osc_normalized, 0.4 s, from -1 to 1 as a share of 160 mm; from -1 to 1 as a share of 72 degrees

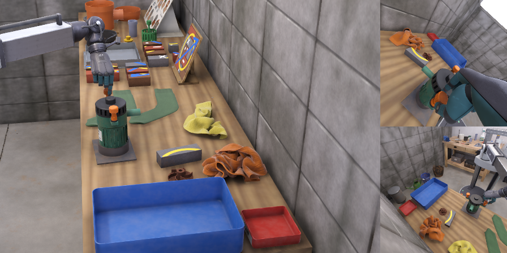R 636 388 210, 0 0 -100, 40 -91 0, 6, tips 16 29 122, 15 67 123, 7 33 70, -8 29 64, -17 31 57. Base. Camera 982 -1387 990, -2 89 -46, 100 3 1

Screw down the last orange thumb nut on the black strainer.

[0.003, -0.002, 0.002, -0.002, -0.003, -0.274, 1.00, 0.000, 0.000, 0.000, 0.000, 0.000, 0.000, 0.000, 0.000, 0.000, 0.000, 0.000, 0.000, 0.000, 0.000, 0.000, 0.000, 0.000, 0.000]
